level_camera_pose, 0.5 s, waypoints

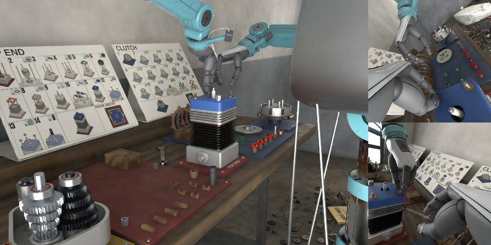R 133 130 1098, -14 86 -49, -98 -19 -5, 21, tips 15 29 125, 21 65 125, 4 65 125. L 68 136 981, -1 100 0, -26 0 -97, 0, tips 14 -36 124, 16 -59 126, 6 -44 66. Base. Camera 340, 0 23 97, 100 1 0
R533532524486586451402481495021t500500500i500500500m500500500 L517534495499600500474500403000t500500500i500500500m500500500 B500500500

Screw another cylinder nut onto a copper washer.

R533532524486586452402481495021t501501500 L517534495500600499417499444000t502487496i503519493m500500497
